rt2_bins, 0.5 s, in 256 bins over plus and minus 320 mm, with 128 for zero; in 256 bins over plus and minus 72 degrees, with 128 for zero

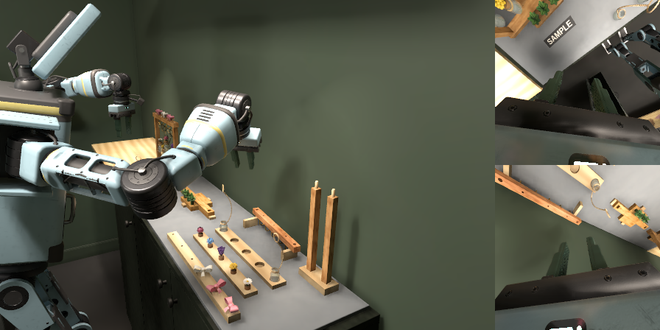R 544 -327 266, 33 34 -88, -71 70 0, 32. L 348 362 235, -1 -1 -100, -76 -65 2, 51. Base. Camera 45 -1235 602, 46 83 -31, 87 -49 1

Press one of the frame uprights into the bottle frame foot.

0 137 76 139 132 124 96 180 128 128 128 128 128 128 138 128 128 128
